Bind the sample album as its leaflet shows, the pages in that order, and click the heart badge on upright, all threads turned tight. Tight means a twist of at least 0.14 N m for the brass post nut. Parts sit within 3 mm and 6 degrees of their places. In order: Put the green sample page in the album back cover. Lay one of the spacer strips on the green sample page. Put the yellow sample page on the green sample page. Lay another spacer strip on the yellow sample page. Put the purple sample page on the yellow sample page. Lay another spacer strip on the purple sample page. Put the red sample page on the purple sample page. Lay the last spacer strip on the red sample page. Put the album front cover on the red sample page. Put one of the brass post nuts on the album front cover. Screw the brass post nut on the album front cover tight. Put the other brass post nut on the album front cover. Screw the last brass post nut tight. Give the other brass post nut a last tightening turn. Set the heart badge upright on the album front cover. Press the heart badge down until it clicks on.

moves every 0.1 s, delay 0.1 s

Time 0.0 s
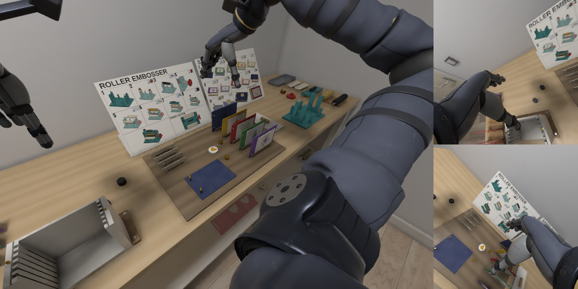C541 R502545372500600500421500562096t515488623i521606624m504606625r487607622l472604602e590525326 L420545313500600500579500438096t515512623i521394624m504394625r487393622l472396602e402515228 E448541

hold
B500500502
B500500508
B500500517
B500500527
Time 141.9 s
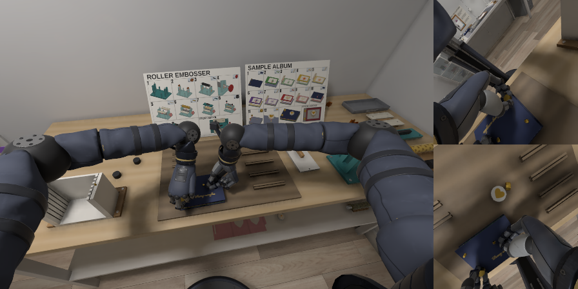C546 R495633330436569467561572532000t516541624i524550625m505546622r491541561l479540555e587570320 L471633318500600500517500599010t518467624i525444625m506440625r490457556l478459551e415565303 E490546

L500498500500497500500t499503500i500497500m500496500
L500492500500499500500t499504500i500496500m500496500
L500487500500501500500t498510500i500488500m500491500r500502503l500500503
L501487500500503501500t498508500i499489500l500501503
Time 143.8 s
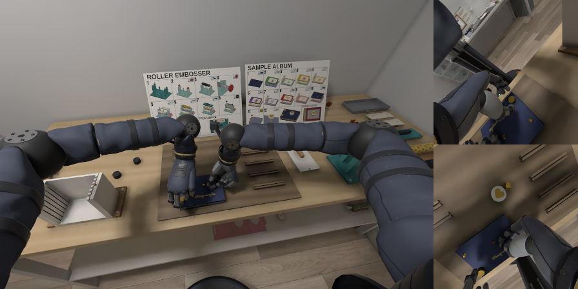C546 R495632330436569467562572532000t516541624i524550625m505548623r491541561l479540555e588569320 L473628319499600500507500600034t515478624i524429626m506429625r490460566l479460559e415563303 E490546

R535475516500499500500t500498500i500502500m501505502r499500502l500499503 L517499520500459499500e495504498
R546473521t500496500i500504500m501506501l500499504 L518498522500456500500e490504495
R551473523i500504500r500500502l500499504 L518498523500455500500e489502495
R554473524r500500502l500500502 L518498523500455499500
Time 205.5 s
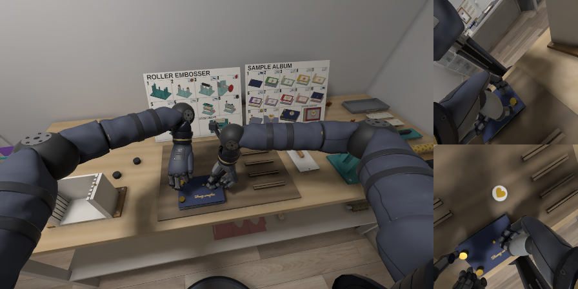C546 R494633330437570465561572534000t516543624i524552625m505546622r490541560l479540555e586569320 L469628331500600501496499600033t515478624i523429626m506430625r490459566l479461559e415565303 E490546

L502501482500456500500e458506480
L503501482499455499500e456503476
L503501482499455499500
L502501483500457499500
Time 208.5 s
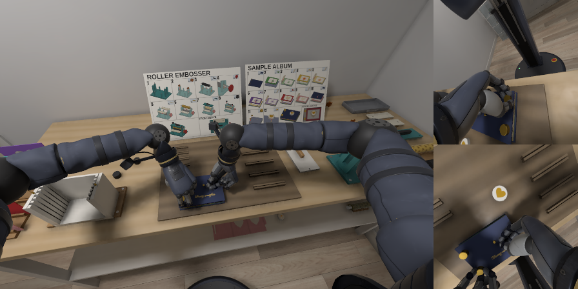C546 R494633330437570465561572534000t516543624i524552625m505546622r490541560l479540555e587569320 L471634318501600500443501582009t519467624i524444625m506441625r490460563l479461557e400570295 E490546

L500501501500518501500r500500497l500500498e514497509
Rm500505503 L500501501500517501500t496475489r500500497l500500498
L499501501500517500500
L499501501500518500500t493476490r500499498l500499498
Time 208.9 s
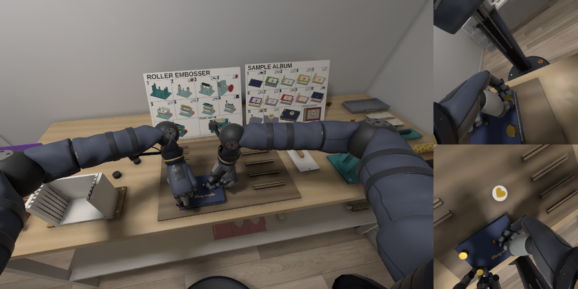C546 R494633330437570465561572534000t516543624i524552625m505546622r490541560l479540555e586569320 L471634318500600499465501594008t521466623i524444625m506442625r491460559l479461554e406569298 E490546

L500501501500518501500
L500501501500517501500e513495507
L500501501501517500500t491476490m500512494r499499499l500499499
L500501501501518500500
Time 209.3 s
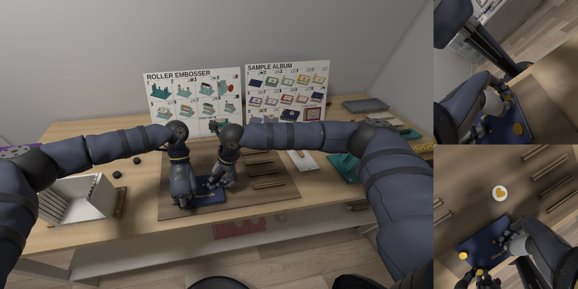C546 R494633330437570465561572534000t516543624i524552625m505546622r490541560l479540555e586569320 L471633318500600499490501599008t522466623i524444625m506442625r491459558l479460552e411568301 E490546

L500501501500518500500
L500501501500518500500t490475490i497513495r500499499l500499499
L500501501500515500500
hold
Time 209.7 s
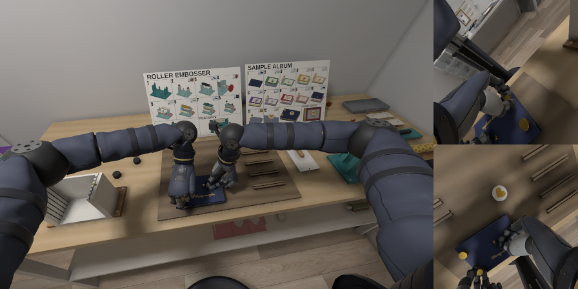C546 R494633330437570465561572534000t516543624i524552625m505546623r490541560l479540555e586569320 L471633318501600499516501599009t521466624i523444625m506442625r490458557l478458551e415568303 E490546

L501501501t490476489m499513493r500499499
hold
hold
Lt495485495i499509497m500509496
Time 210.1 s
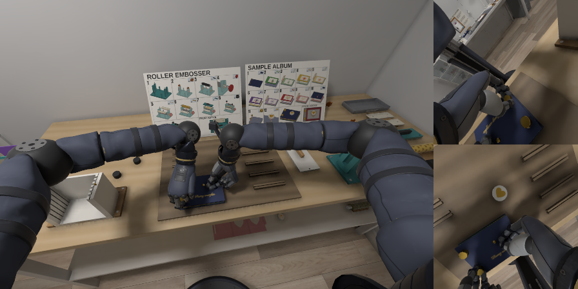C546 R495633330437570465561572534000t516543624i524552625m505546623r490541560l479540555e587569320 L471633318500600499519501598008t519466624i523444625m505441625r490457556l478458551e416568303 E490546

L502500500500499500500t499496499i500502499m501502499
L502499500500498500500t501501500i500499500m500499500
L501497500500497500500t500502500i499497500m500498500
L501492500500499500500t499503500i499497500m500497500
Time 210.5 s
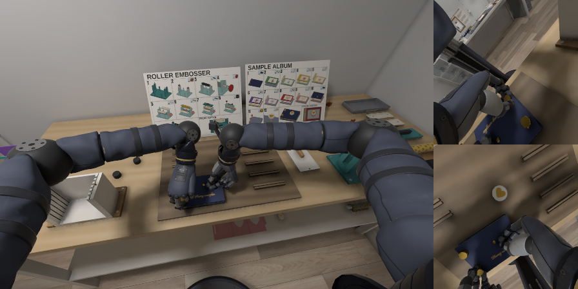C546 R495633330437570465561572534000t516543624i524552625m505546622r490541560l479540555e587569320 L471633318500600499518501598012t520468624i523442625m506440625r490457556l478458550e415568303 E490546

L501487500500501500500t499505500i500494500m500495500r500501501l500500501e499489501
L500486501500502500500t497510500i500488500m500490500r500502504l500502504
L499489501500502500500t497507500i501490500m501492500r500503505l501503504
L500495500500502500500t497504500i501495500r500501506l500501504
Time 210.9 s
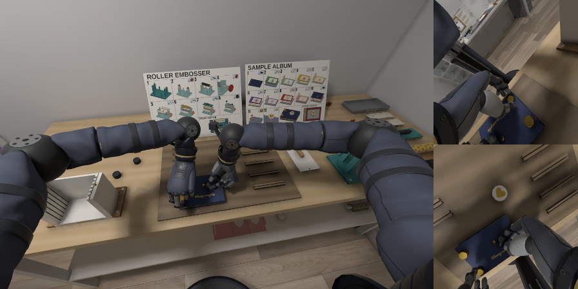C546 R494633330437570465561572534000t516543624i524552625m505546623r490541560l479540555e586569320 L471628318500600499519501598029t518475624i523432625m506432625r490459558l478459553e415564303 E490546

L500499500i501499500l500500502
Lr500500502l500500502
Lt499500500r500500502
R501501500 Lr500500502l501500502
R502497500 Lr500500502
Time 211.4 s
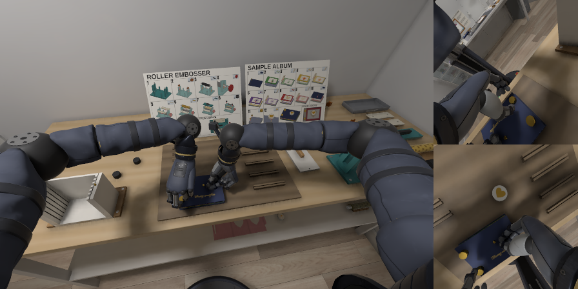C546 R494633330437570465561572534000t516543624i524552625m505546623r490541560l479540555e587569320 L471627318500600500520500598033t516478624i524429625m507429625r490460564l478461557e415564303 E490546

R506490502m500505502 L501500502500498500500t500505500i500495500m500495500r500500502l500500502
R520481508t500501499i499499500m500505502r500500501l500500501 L506499508500490500500t500509500i500491500m500491500
R536475514500501500500t500497500i500501500m501505501r500499503l500500502 L514499515500479500500
R547473518t500494500i500502500m500505501r500499505l500500503 L521498523500468500500i500495500l501500501
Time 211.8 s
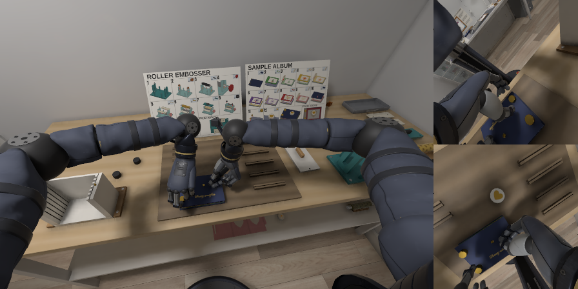C546 R500627332437570465561572533000t516543624i524553625m505552625r490541561l478540555e594565317 L473627320500600500510500599046t515483624i524423625m507423625r490460566l478461559e417565303 E490546

R551473521500501500500m501503500l500500502 L527498529500460500500e510504503
R548475520500501500500i500502500l500500502 L528498533500456500500e508502502
R541479516500501500500r500500501 L528498534501456500500e506502501
R523487509 L528498533501456500500e503501500
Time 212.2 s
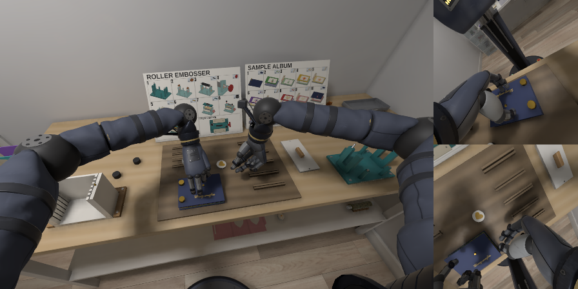C546 R521617340436570467562572532003t516537624i524555625m506555625r490540565l478540558e607560308 L484627333500600499453501588051t515486624i524420625m507420625r490460566l479461559e421566304 E490546

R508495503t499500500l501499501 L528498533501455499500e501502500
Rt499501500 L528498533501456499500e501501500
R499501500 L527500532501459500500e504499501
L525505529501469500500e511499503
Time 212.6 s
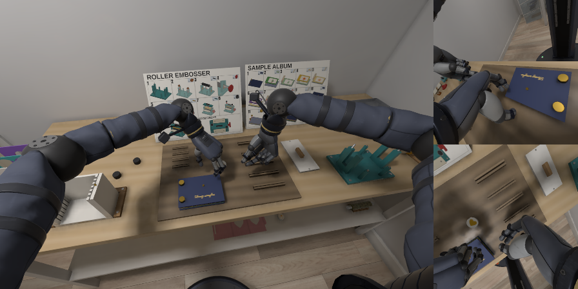C546 R525615342436570467562572532003t515538624i524555625m506555625r490540566l479539559e609559307 L496626347500600499409500542051t515486624i524420625m507420625r490460566l479461559e423567305 E490546

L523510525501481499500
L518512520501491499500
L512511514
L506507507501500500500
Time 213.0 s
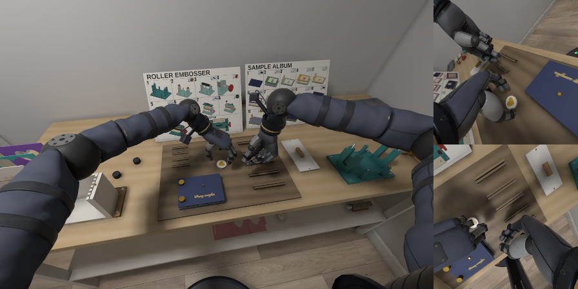C546 R525614342436570467562572532002t515538624i524555625m506555625r490540566l479539559e609559307 L504630357500600499402501518051t515486624i524420625m507420625r490460566l479461559e432569306 E490546

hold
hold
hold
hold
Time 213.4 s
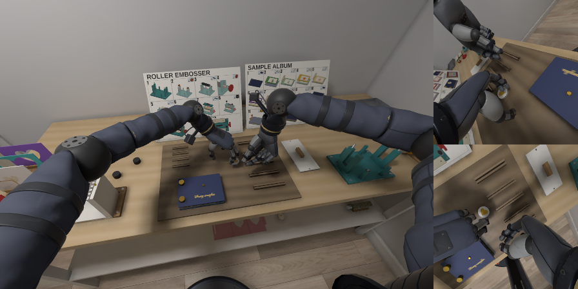C546 R525614342436570467562572532002t515538624i524555625m506555625r490540566l479539559e609559308 L506631358500600500402500519051t515486624i524420625m507420625r490460566l479461559e433569307 E490546

R510495504 L508495503500490500500
R519491508 L517491506500479500500
R519491507 L524491507500472500500
R512494504 L526495507500471500500e505482503
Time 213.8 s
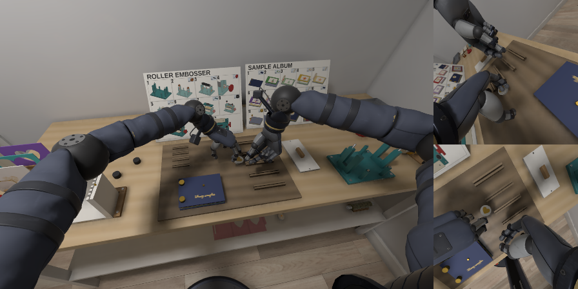C546 R530612344436570467562572532002t515538624i524555625m506555625r490540566l479539559e612558305 L510629360500600500400500499051t515487624i524420625m507420625r490460566l479461559e432566307 E490546

R505497502 L519503505500481500500
R501499501 L510510503500492500500
L504510501
hold
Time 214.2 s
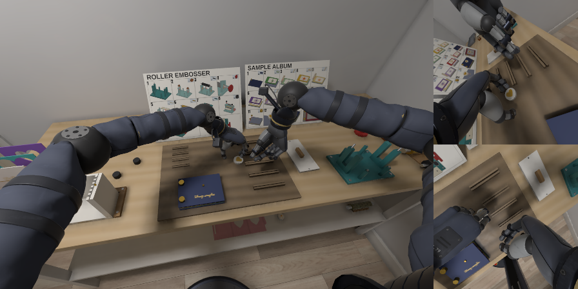C546 R532611345436570467562572532002t515538624i524555625m506555625r490540566l479539559e612558305 L517631361500600499403500475051t515487624i524420625m507420625r490460566l479461559e436565308 E490546

hold
hold
L499500500
R501499501 L501499501
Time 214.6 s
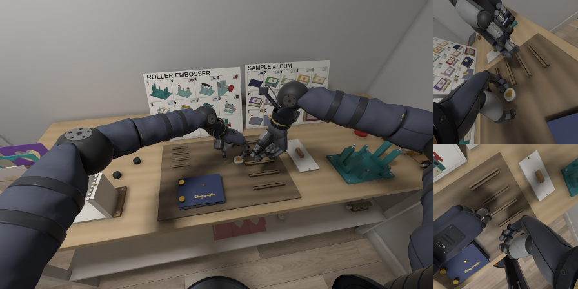C546 R532611345436570467562572532002t515538624i524555625m506555625r490540566l479539559e612558305 L517631362500600499403500475051t515487624i524420625m507420625r490460566l479461559e436565308 E490546

R509495504 L507493503500504500500
R518491508 L514489504501507500500e518507501
R518492507 L516496504501506500500e521514500
R513495505 L512506503500504500500e518516498
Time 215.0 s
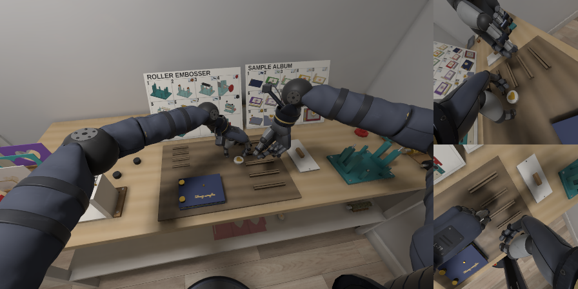C546 R537609347436570467562572532002t515538624i524555625m506556625r490540566l479539559e614557302 L521628363500600500402500482051t515487624i524420625m507420625r490460566l479461559e442568308 E490546

R506497503 L506508502e511511498
L501505501
L500502500
hold
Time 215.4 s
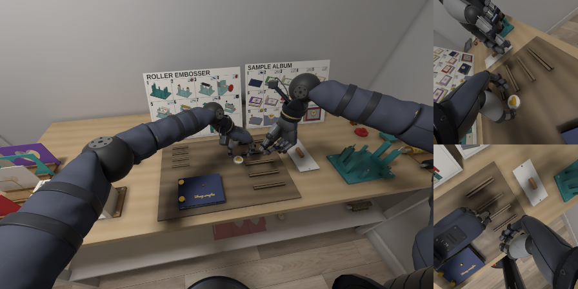C546 R539608348436570467562572532002t515538624i524555625m506556625r490540566l479539559e615557302 L523631364500600500401500484051t515487624i524420625m507420625r490460566l479461559e445570307 E490546

hold
hold
L500505501t500499500i500501500m500501500
L500511502500499500500t500494500i500503500m500503500r500500499l500500499
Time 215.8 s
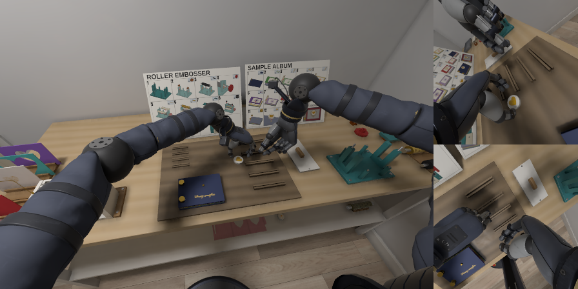C546 R539608348436570467562572532002t515538624i524555625m506556625r490540566l479539559e615557302 L523631364500600500401500484051t515486624i524420625m507420625r490460566l479461559e445571307 E490546

L500516501500498500500t500499501i500501500m500501500r499500500l500501500
L500517501i500501500r499500500
L499515500t500502500r500500501l500500501
L499511500t500496500i500504500m500505500
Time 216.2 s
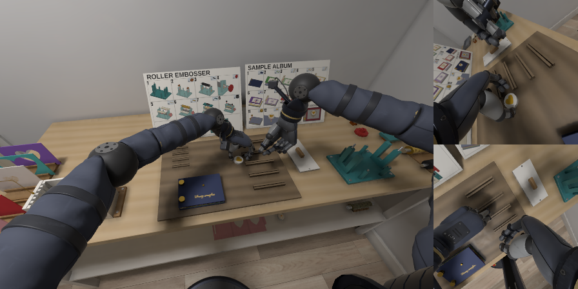C546 R539608348436570467562572532002t515538624i524555625m506556625r490540566l479539559e615557302 L524638364500600500402500482048t515485625i524422625m507421625r490460566l479461559e447575306 E490546

L500506500t500495500i500505500
Li500505500m500505500
L500504500t500494500i500505500m500505500
Li500505500m500505500
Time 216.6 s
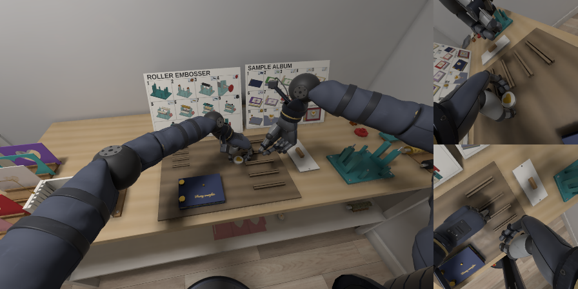C546 R539608348436570467562572532002t515538624i524555625m506556625r490540566l479539559e615557302 L524639365500600500402500482043t515484625i524427625m507426625r490460567l479461560e448576306 E490546

Li500505500m500505500
Lt500493500i500506500m500506500
Li500506500m500506500
Lt500492499i500507499m500506499
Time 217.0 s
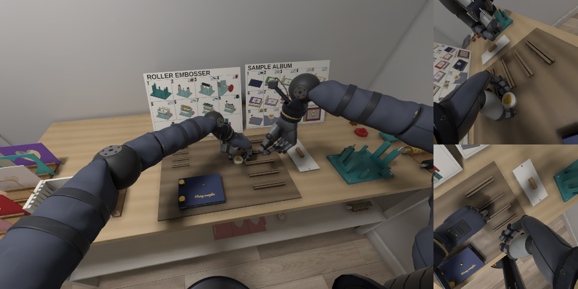C546 R539608348436570467562572532002t515538624i524555625m506556625r490540566l479539559e615557302 L524639365500600500402500482038t515484625i524430626m507432626r490460567l479461560e448576306 E490546

Lt500496499i500508499m500500499
Li500508499
Lt500494499i499501499m500503499r500500499
Lt500488498i499503499m500506499r500500498l500500498
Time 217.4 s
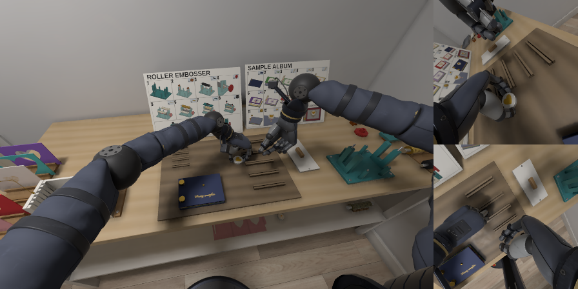C546 R539608348436570467562572532002t515538624i524555625m506556625r490540566l479539559e615557302 L524639365500600500402500482035t515484625i524435626m507432625r490460567l479461560e448576306 E490546

Lt501483497i499505498m499507498r500500497
Lt501482497i499507498m499507498r500500497l501500497
Lr500500497
Lr500500497l501499497
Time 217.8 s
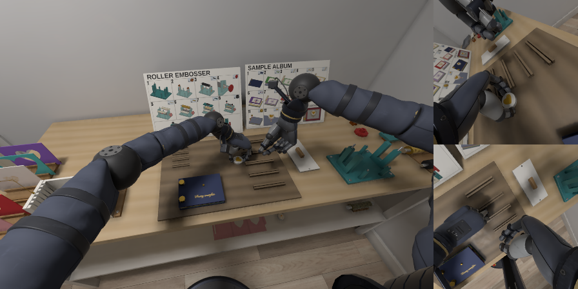C546 R539608348436570467562572532002t515538624i524555625m506556625r490540566l479539559e615557302 L524639365500600500402500482033t515483624i524435625m506434625r490460563l479461557e448576306 E490546

Lr500500497
hold
Lr500500497l500500498
hold
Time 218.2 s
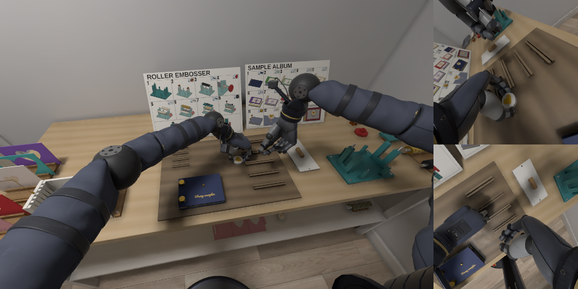C546 R539608348436570467562572532002t515538624i524555625m506556625r490540566l479539559e615557302 L524639365500600500402500482033t515483624i524435625m506434625r490460560l479460554e448576306 E490546

hold
L500501500r500499498l500499498
L500497500
L500487500
L498477499500499500500m500508497r499499499l500499499
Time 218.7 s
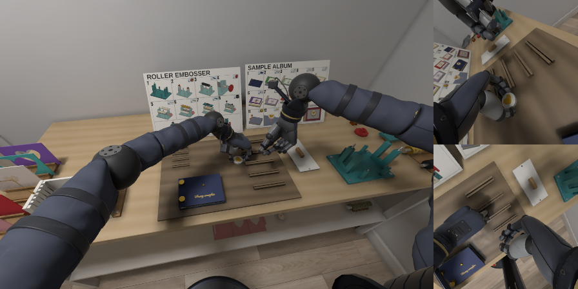C546 R539608348436570467562572532002t515538624i524555625m506556625r490540566l479539559e615557302 L524638364500600500402500482033t515482624i524435625m506434625r490459557l478459552e447574306 E490546

L492475493500492500500
L484479486500485500500e458484501
L477487479500478500500r500498499
L472495475499474500500e452481495
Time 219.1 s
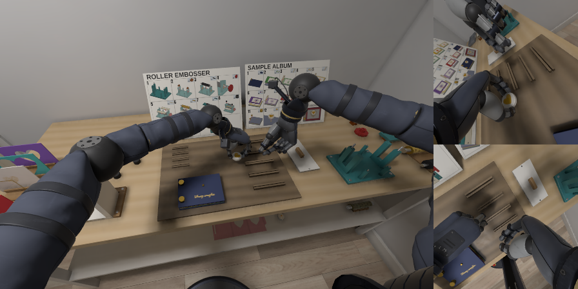C546 R539608348436570467562572532002t515538624i524555625m506556625r490540566l479539559e615557302 L519629360499600500405500467033t515482624i524435625m506434625r490458556l478458551e431567307 E490546

L471499471499472499500e453493490
L470499468499469499500e457515485
L468498468499467500500e462525482
L464498468500464500500e468521482
